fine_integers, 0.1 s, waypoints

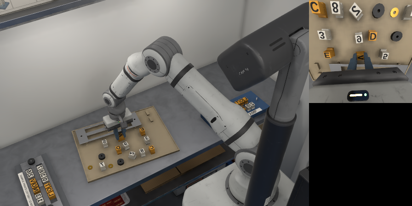R 607 212 32, 0 0 -100, 3 100 0, 20. Base. Camera -361 558 1159, 64 -34 -68, -50 -86 -4
60706,21239,3244,-477,-31390,-47,1975,0,0,0

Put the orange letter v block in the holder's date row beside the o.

60695,21219,4656,-479,-31394,-50,0,-11,0,0
